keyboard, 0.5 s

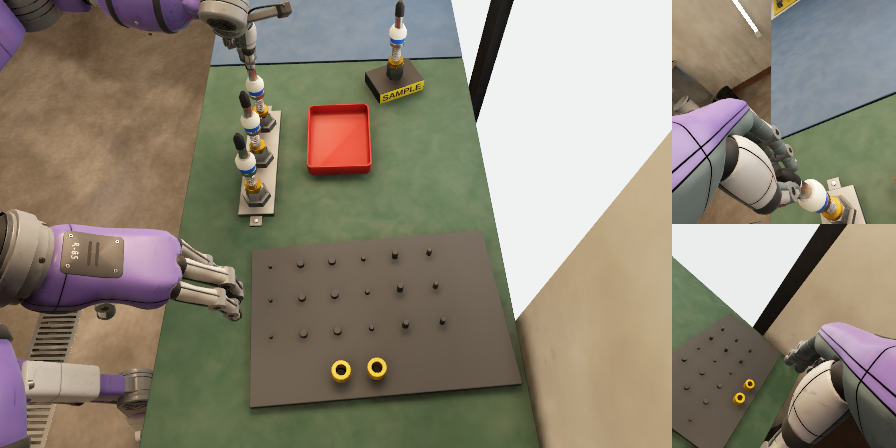R -175 424 175, 0 100 0, 98 0 18, 96, tips 15 -12 123, 21 106 124, 4 106 125, -13 107 122. L -187 616 726, 0 100 0, 27 0 -96, 10, tips 16 -35 124, 24 -59 125, 6 -60 125, -10 -41 58. Base. Camera 806, -3 86 51, 100 4 0

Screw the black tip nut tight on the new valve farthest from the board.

L> a1 s1 e53 x10 thumb -1 -1 0 ring -1 -1 -1
